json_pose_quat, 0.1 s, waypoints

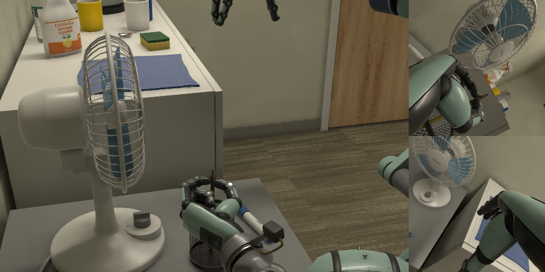R 465 -267 1024, 0 0 -100, 100 0 0, 96, tips 15 -12 123, 21 106 124, 4 106 125, -13 107 122. L 605 4 821, -34 -91 23, -94 34 -4, 0, tips 18 -36 106, 19 -53 107, 7 -44 68, -10 -41 61. Camera 761 696 1237, -18 -88 -43, -98 21 -2
{"right": {"position": [0.465, -0.267, 1.024], "rotation": [0.001, 0.707, 0.707, -0.002], "gripper": 0.096, "thumb": [0.015, -0.012, 0.123], "index": [0.021, 0.106, 0.124], "middle": [0.004, 0.106, 0.125], "ring": [-0.013, 0.107, 0.122]}, "left": {"position": [0.605, 0.004, 0.821], "rotation": [0.634, 0.343, -0.519, 0.459], "gripper": 0.000, "thumb": [0.018, -0.036, 0.106], "index": [0.019, -0.053, 0.107], "middle": [0.007, -0.044, 0.068], "ring": [-0.010, -0.041, 0.061]}}

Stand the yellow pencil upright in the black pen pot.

{"left": {"position": [0.606, 0.005, 0.817], "gripper": 0.001, "thumb": [0.018, -0.039, 0.105], "index": [0.019, -0.052, 0.106]}}
